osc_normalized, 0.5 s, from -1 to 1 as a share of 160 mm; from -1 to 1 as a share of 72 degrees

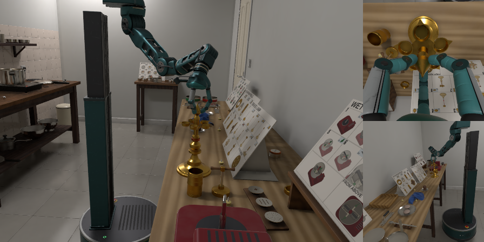R 378 -465 280, 0 0 -100, 63 78 0, 24, tips 0 -22 152, 16 9 151, -17 10 151. Base. Camera 194 -1569 535, 10 96 -26, 99 -10 4

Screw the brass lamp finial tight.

[-0.003, -0.002, -0.001, 0.002, 0.004, -0.455, 0.88, 0.000, 0.008, -0.004, -0.009, -0.008, -0.008, 0.007, -0.007, -0.009, 0.000, 0.000, 0.000]
